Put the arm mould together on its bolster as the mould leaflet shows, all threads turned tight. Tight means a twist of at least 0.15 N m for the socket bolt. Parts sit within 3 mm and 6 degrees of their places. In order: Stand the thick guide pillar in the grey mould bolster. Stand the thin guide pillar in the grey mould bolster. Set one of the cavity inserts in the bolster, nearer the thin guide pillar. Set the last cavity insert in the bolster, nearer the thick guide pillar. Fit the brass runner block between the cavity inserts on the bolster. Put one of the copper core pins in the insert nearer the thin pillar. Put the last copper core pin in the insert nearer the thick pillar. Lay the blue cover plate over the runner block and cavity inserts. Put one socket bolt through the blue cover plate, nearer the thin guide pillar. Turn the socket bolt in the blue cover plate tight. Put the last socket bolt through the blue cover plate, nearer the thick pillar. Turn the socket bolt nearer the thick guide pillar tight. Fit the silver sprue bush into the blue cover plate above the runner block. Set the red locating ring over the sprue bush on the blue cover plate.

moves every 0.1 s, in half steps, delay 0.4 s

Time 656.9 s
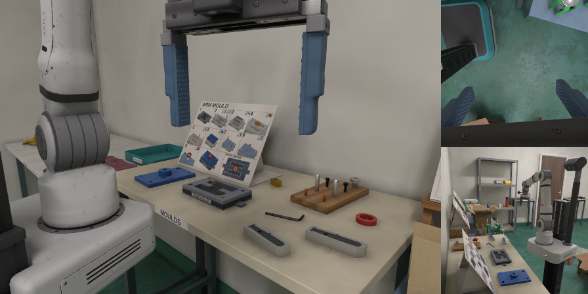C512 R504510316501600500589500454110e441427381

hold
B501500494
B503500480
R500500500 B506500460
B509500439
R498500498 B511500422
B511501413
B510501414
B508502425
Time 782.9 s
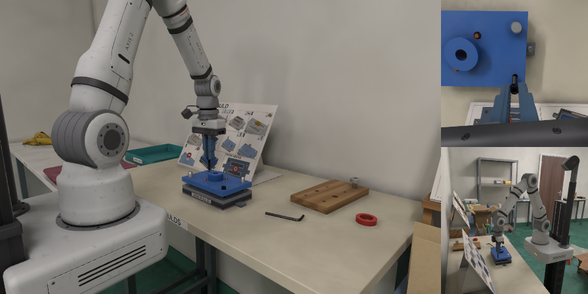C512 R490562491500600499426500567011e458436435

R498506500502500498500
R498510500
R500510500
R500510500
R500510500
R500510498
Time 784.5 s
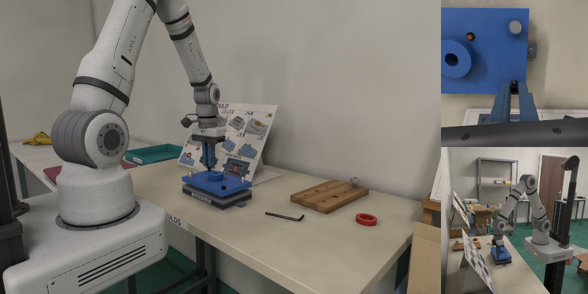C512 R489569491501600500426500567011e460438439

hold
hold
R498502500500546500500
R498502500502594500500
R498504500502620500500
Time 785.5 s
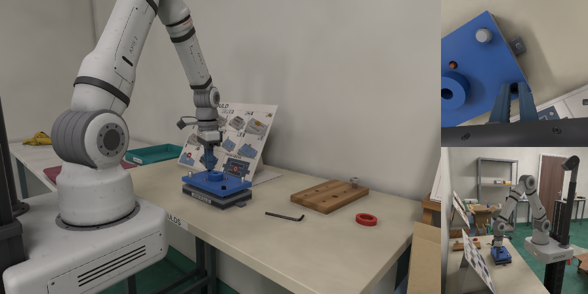C512 R490571490501600500487500599011e460439440

R498502502502622500500
R498502502502624500500
R498502502502624500500
R498502502502622500500
R498502502502622500500
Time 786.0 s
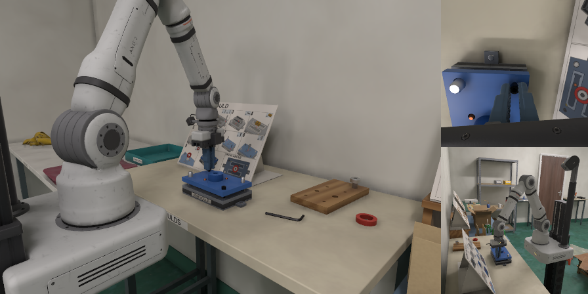C512 R489571490501600500579499561011e460439440

R498502504502622500500
R500502504502622500500
R500502502502622500500
R500502502502622500500
R500502502502624500500
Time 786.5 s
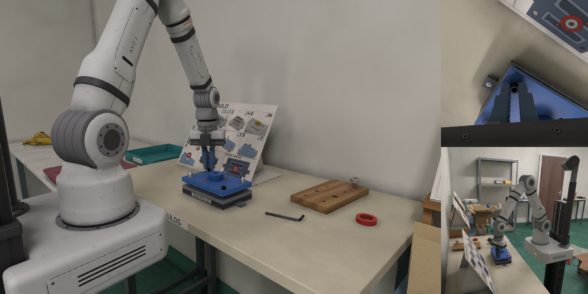C512 R489571490501600500593499462011e460439440

R500502502502624500500
R500502502502622500500
R500502502502622500500
R500502502502622498500
R500502502502622498500
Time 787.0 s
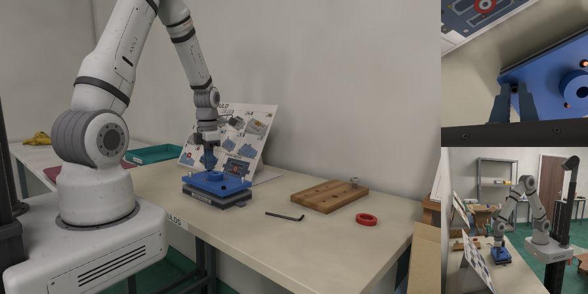C512 R489571490500600500513500401011e460439441

R500502502502622500500
R500502500502624500500
R500502500502624500500
R500502500502622500500
R500502500502614500500
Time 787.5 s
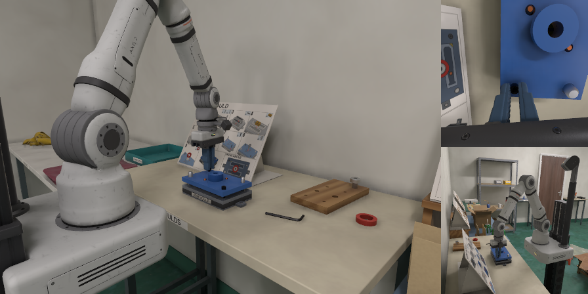C512 R489571491501600500428500430011e460439441

R500502500500576500500
R498502500500534500500
hold
hold
R500500500
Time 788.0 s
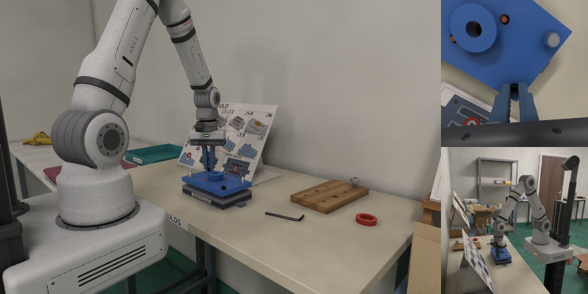C512 R489571491500600500404500527011e461439441

hold
hold
hold
R500500500500500500511
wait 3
R500500500500496500500
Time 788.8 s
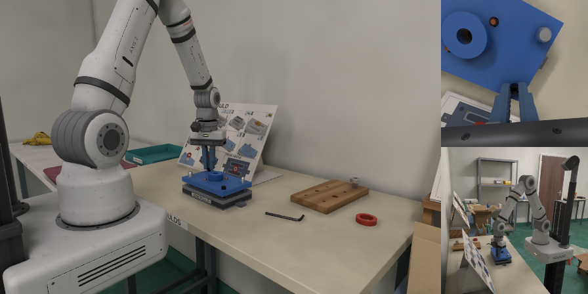C512 R489571491500600500405500530011e460439440

R500500500500462500500
R498502500500416500500
R498502500500384500500
R498500500500376500500
R500498500500376500500
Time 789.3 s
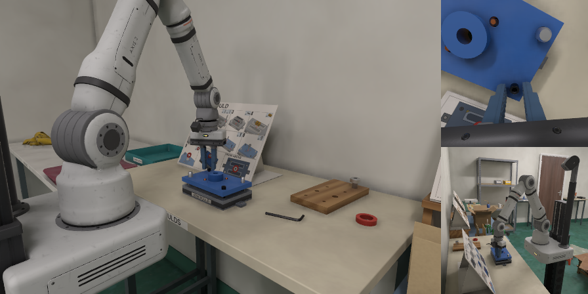C512 R489571491500600500404500527022e461439441

R500498500500376500500
R500500500498376500500
R500500500498376500500
R500500500498374502500
R500500500500374502500
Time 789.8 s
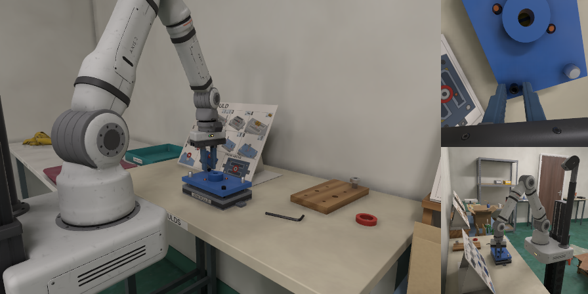C512 R489571491500600501418501443022e460439441

R500500500500376500500
R500500500500376500500
R500498500500376500500
R502498500500376500500
R500500498500376500500
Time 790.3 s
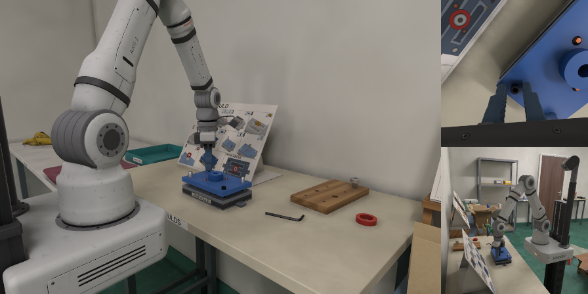C512 R489571491499600500522500402022e461439441

R500500498500374500500
R500500500500374500500
R500498500500376500500
R500500500498376500500
R500500500498376500500
